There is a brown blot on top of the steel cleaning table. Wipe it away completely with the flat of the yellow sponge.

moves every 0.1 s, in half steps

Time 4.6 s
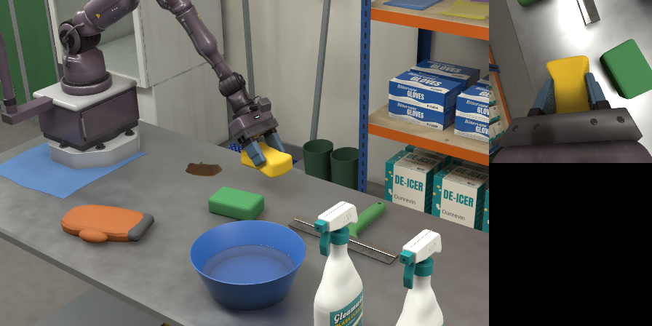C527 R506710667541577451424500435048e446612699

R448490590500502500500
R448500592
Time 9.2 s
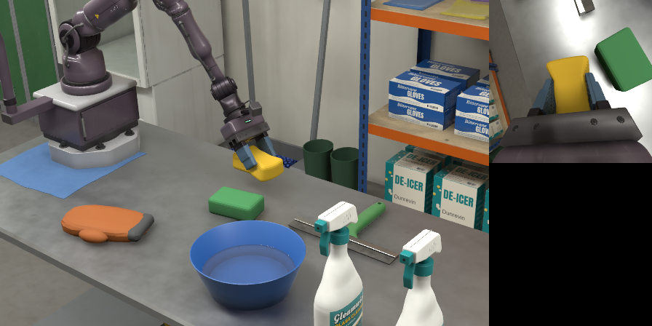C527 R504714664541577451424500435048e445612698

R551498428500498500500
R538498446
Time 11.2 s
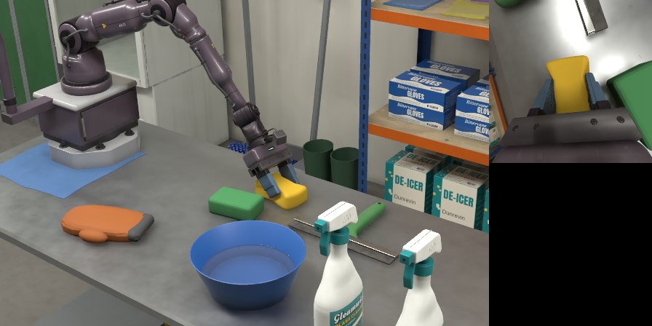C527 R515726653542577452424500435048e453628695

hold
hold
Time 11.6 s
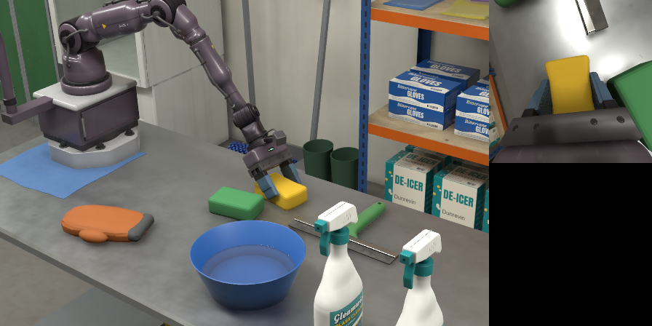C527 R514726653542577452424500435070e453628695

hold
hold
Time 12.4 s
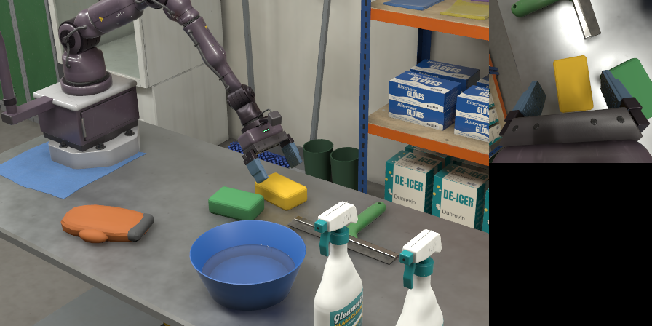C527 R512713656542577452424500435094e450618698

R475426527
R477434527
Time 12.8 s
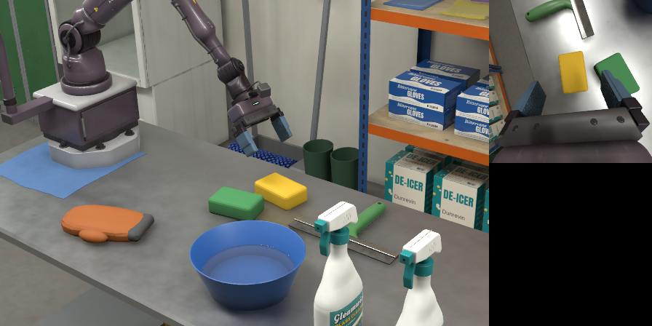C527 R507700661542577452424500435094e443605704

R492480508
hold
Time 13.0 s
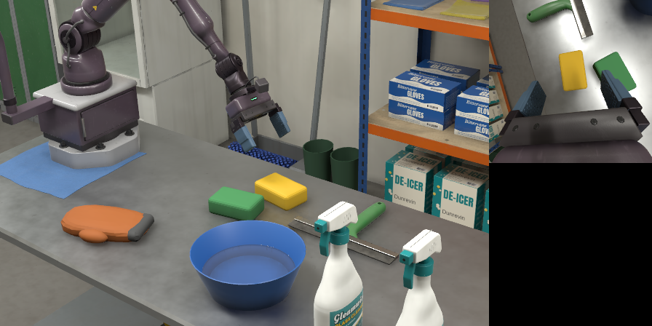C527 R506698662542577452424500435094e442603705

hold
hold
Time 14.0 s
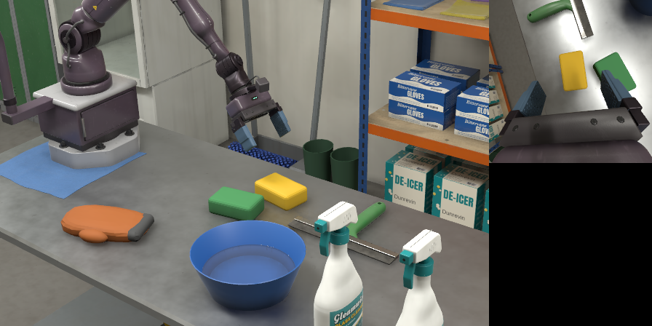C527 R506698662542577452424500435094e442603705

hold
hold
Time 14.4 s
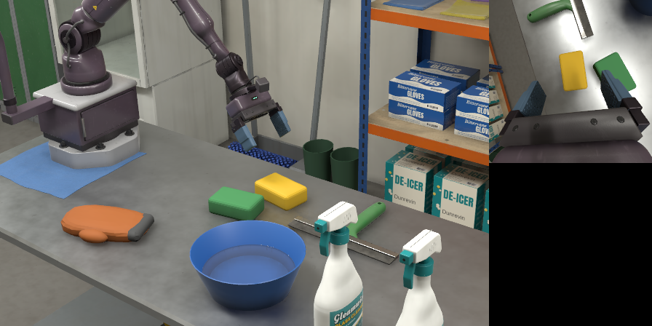C527 R506698662542577452424500435094e442603705

hold
hold
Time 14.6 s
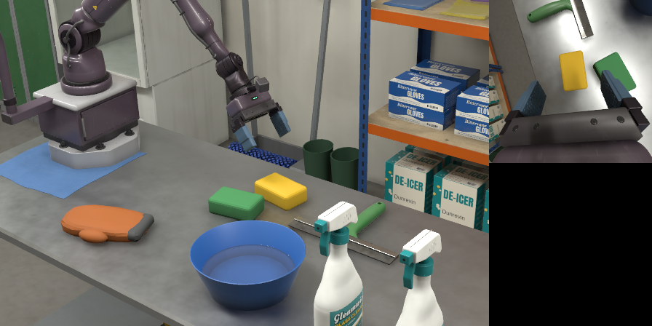C527 R506698662542577452424500435094e442603705

hold
hold
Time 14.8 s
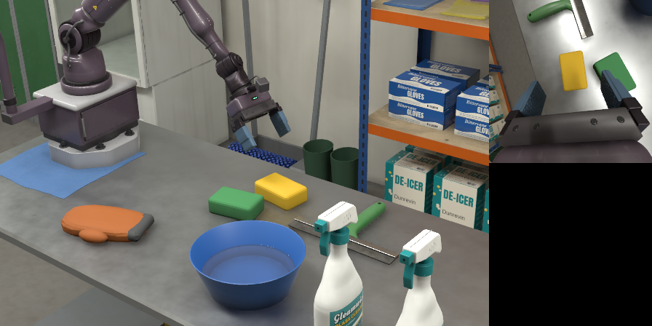C527 R506698662542577452424500435094e442603705

hold
hold
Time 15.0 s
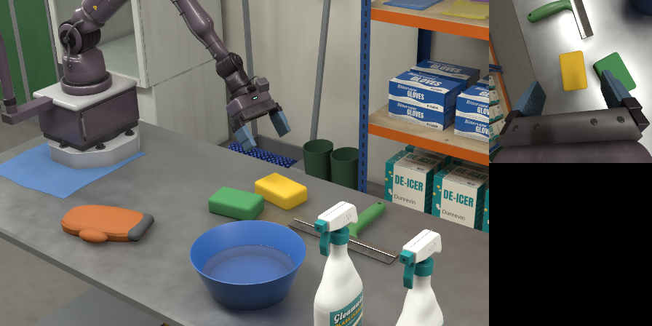C527 R506698662542577452424500435094e442603705

done
